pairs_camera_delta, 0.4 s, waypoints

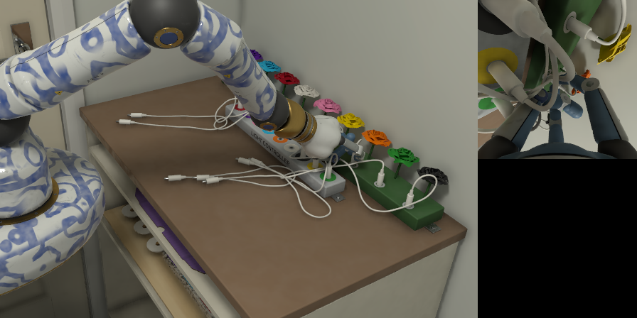R 238 -10 1261, 73 32 61, 56 -79 -26, 17, tips 0 28 102, 11 0 144, -11 1 144. Base. Camera 1585, 4 -83 -55

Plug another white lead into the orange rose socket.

position x=-1 y=+7 z=+4 rotation rx=-0.1 ry=-0.2 rz=+0.2 grip=-15 thumb thumb_x=+0 thumb_y=+0 thumb_z=+0 index index_x=-18 index_y=-3 index_z=-10 middle middle_x=+18 middle_y=-4 middle_z=-10 | base forward=+0 left=+0 turn_left=+0.0
